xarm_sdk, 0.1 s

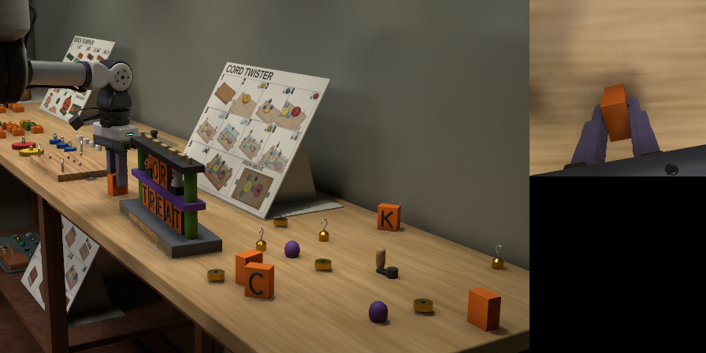R 601 473 34, 0 0 -100, -19 98 0, 21. Base. Camera 16 -1101 434, 51 83 -23, 86 -52 0
arm.set_servo_cartesian([601.1, 473.3, 33.7, 180.0, 0.2, -169.3])
arm.set_gripper_position(162)
base.move(0.0, 0.0, 0.0)

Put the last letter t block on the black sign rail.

arm.set_servo_cartesian([601.1, 473.3, 37.7, 180.0, 0.2, -169.3])
arm.set_gripper_position(1)
base.move(0.1, 0.2, 0.0)
